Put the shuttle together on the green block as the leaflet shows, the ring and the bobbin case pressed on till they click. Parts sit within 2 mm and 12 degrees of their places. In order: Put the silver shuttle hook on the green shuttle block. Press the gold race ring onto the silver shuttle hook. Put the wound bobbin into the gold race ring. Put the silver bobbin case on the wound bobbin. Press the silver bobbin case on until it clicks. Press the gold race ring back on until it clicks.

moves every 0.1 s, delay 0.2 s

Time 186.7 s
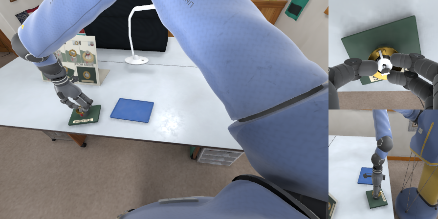C549 R391638369499600500598501480015t500481658i515519658m485517658e489498362

R501509499
R501503499
R501499499
R501497499
R501496499
hold
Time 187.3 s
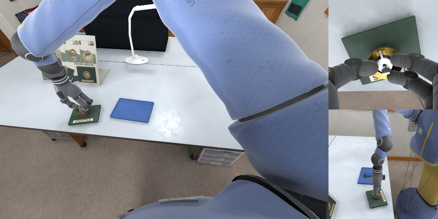C549 R392637368499600500598501480015t500481658i515519660m485517659e490497361

R500497499
hold
hold
hold
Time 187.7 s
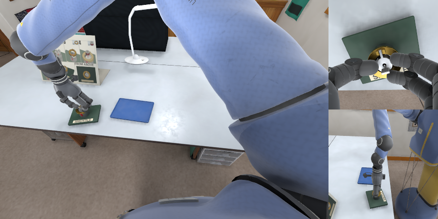C550 R392636368499600500598501480014t500481659i515519660m485517659e490496361

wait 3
R500492499
R500485499
R500482499
R501485499
R500490499
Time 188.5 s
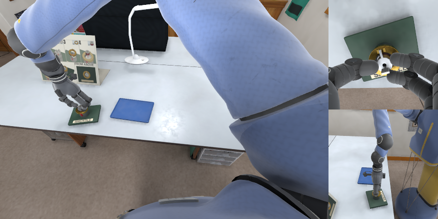C550 R392632368499600500598501481014t500481659i515519660m485517659e491493360

hold
hold
hold
R502503499503500504500
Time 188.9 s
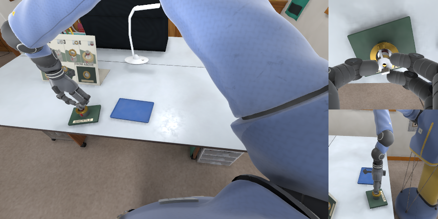C550 R392629368499600500598501480014t500481659i515519660m485517659e492492359

R503508498506499508500
R504509497507499510500
R503509497506499510500
R502506498504500507500
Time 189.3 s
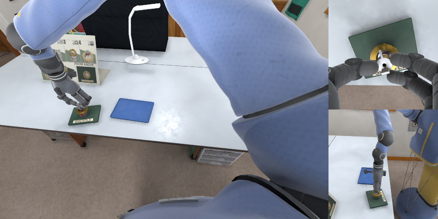C550 R392632368492600505598509482014t500481659i515519660m485517659e498492363

R501504499
R499502499
R498501500
R498501500
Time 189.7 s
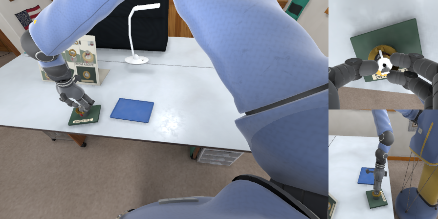C550 R393634368484598510597518482014t500481659i515519660m485517659e501494365

R499502499
hold
R500502499i500486492m500489495
hold
